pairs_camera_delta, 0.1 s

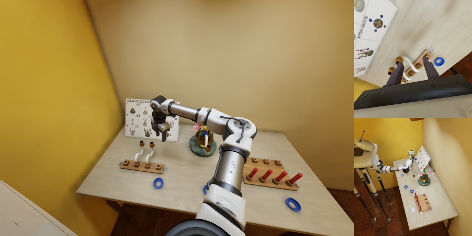R -96 112 700, -4 81 58, 68 45 -58, 50. Base. Camera 1486, 0 -79 -62

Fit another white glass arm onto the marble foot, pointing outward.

position x=-36 y=+2 z=+18 rotation rx=+0.0 ry=-16.1 rz=-11.9 | base forward=+0 left=+0 turn_left=+0.0
